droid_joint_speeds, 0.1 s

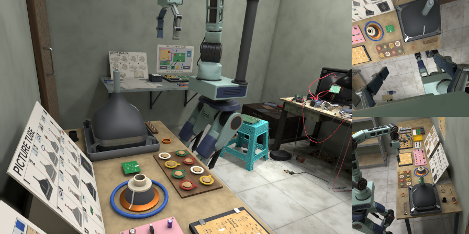R joints -48 3 -21 95 1 82 27, 388 190 468, 0 0 -100, 0 -100 0, 138. Torso joints 361. Base. Camera 783 1049 480, -44 -83 -34, -89 45 6

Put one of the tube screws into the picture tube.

[0.14, 0.01, -0.07, 0.31, 0.01, -0.31, -0.39, 0.00, 0.000, 0.000, 0.000, 0.00]
